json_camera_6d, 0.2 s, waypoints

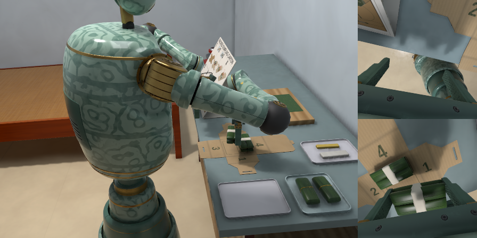R 222 60 1356, 5 89 45, -16 45 -88, 97. L 71 -40 1575, 6 90 44, 8 44 -90, 110. Base. Camera 1575, -6 -89 -46
{"right": {"position": [0.222, 0.060, 1.356], "rotation": [0.986, 0.024, -0.164, -0.157, 0.450, -0.879], "gripper": 0.097}, "left": {"position": [0.071, -0.040, 1.575], "rotation": [0.995, -0.090, 0.041, 0.076, 0.435, -0.897], "gripper": 0.110}, "base": [0.000, 0.000, 0.000]}

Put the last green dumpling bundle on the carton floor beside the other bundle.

{"right": {"position": [0.220, 0.061, 1.396], "rotation": [0.998, -0.056, -0.001, 0.025, 0.452, -0.891], "gripper": 0.095}, "left": {"position": [0.071, -0.041, 1.575], "rotation": [0.996, -0.083, 0.029, 0.062, 0.436, -0.898], "gripper": 0.110}, "base": [0.000, 0.000, 0.000]}
